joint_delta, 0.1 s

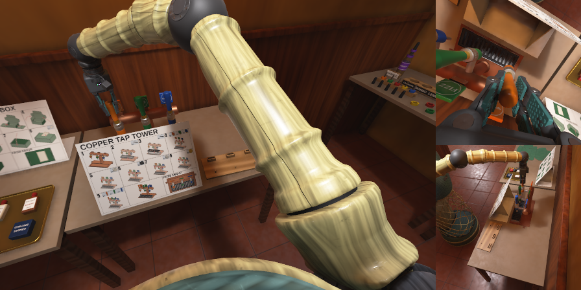R joints 117 -2 42 57 -38 -71 32, 926 93 1028, 1 0 -100, -11 99 0, 24. Torso joints 623. Base. Camera 126 -33 1476, 66 -29 -69, -40 -92 0

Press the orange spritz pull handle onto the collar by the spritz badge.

R499500500498500499499522 B500500500
